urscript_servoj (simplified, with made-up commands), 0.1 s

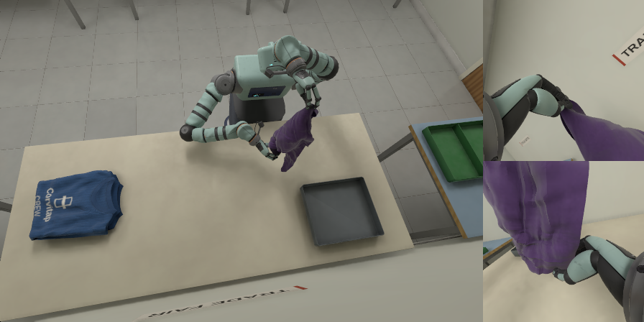R joints 65 57 -42 134 53 -60 133, 494 0 128, 1 89 -46, 100 -1 0, 13, tips 13 29 103, 18 53 104, 4 55 104. L joints 159 28 -70 55 91 -126 104, 557 -1 586, 66 23 -71, -67 -23 -70, 0, tips 11 -47 99, 17 -36 101, 0 -48 105. Torso joints 116. Base. Camera 980 -313 1202, -39 11 -92, 13 99 6
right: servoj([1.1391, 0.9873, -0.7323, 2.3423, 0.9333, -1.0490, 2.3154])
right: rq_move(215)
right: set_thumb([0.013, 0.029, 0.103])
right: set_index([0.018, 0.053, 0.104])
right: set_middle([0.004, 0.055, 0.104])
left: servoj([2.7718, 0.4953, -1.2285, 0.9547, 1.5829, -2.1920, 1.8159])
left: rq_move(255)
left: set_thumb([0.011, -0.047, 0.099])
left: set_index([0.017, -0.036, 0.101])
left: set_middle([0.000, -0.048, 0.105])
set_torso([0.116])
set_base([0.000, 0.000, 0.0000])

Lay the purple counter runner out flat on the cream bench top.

right: rq_move(203)
right: set_thumb([0.013, 0.025, 0.105])
right: set_index([0.018, 0.054, 0.105])
right: set_middle([0.004, 0.055, 0.105])
left: set_thumb([0.017, -0.065, 0.087])
left: set_index([0.016, -0.024, 0.094])
left: set_middle([0.005, -0.036, 0.099])
